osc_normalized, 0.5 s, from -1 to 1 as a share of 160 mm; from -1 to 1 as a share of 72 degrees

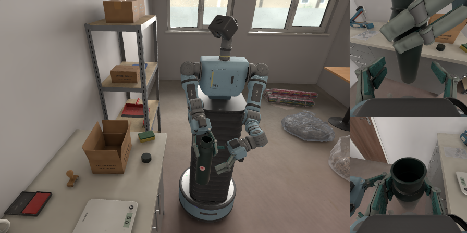R 580 -119 1120, 84 20 -50, 23 -97 0, 63. L 559 -85 1053, 28 -88 -38, -95 -30 0, 105. Camera 1231 -205 1695, -85 -6 -53, -7 100 0

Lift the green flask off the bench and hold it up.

[0.000, 0.000, 0.000, 0.000, 0.000, 0.000, 0.32, 0.077, -0.240, -0.097, 0.000, 0.000, 0.000, -0.75]
